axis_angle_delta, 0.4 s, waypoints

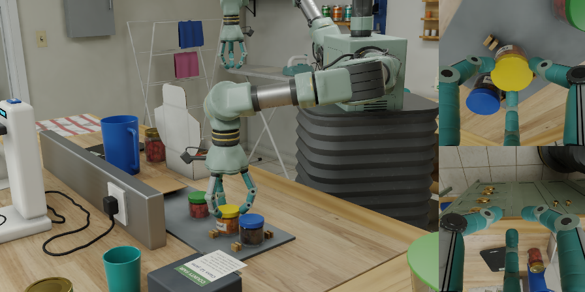R 391 -363 276, 0 0 -100, 0 100 0, 28, tips 0 -22 146, 19 11 146, -19 11 146. L 484 511 66, 0 0 -100, 29 -96 0, 48, tips 0 32 146, 27 -16 145, -28 -16 146. Base. Camera 555 1543 508, -5 -96 -28, -100 6 -3

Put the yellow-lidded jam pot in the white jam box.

right position: 0.0 0.0 0.0; rotation: 1.00 0.04 -0.01 0.1; gripper: 2.8; thumb: 0.0 0.0 0.0; index: 0.0 0.0 0.0; middle: 0.0 0.0 0.0
left position: -0.2 -2.3 6.8; rotation: 0.18 -0.01 -0.98 3.2; gripper: 3.3; thumb: 0.0 -0.9 -0.3; index: -1.2 0.6 -0.4; middle: 1.3 0.7 -0.4
base: 0.0 0.0 0.0
